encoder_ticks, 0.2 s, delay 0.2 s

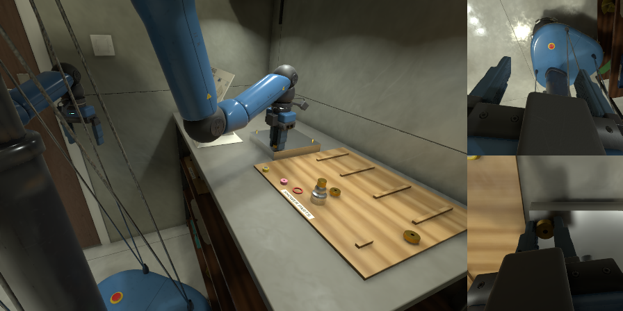R joints 26 9 100 0 -109 -168, 443 -394 50, 0 0 -100, 62 78 0, 26. L joints 15 -30 135 0 -105 -1, 243 260 46, 0 0 -100, 25 -97 0, 94. Torso joints 743. Base. Camera -293 -485 377, 84 29 -46, 33 -94 1
2345,2149,3189,2048,804,141,26,2221,1710,3579,2046,853,2037,94,743,0,0,2048

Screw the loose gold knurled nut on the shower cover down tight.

2346,2149,3188,2048,804,407,0,2221,1711,3579,2046,853,2037,94,743,0,0,2048
